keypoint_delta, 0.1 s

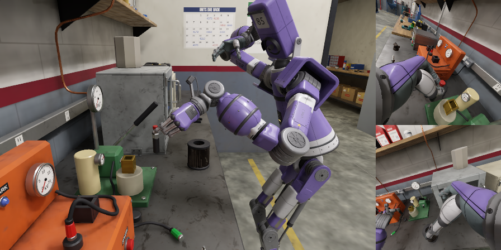R 178 38 1136, -28 65 -71, -94 -4 33, 96, tips 15 -12 123, 21 106 124, 4 106 125, -13 107 122. L -95 247 699, -82 57 9, 11 -1 99, 5, tips 15 -32 124, 16 -57 126, 7 -45 62, -10 -43 56. Camera 1388, 0 31 95, 100 0 0

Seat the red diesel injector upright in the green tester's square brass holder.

R500500500 L453493509499498502499498512t501487496i502513496m500500500r500501501
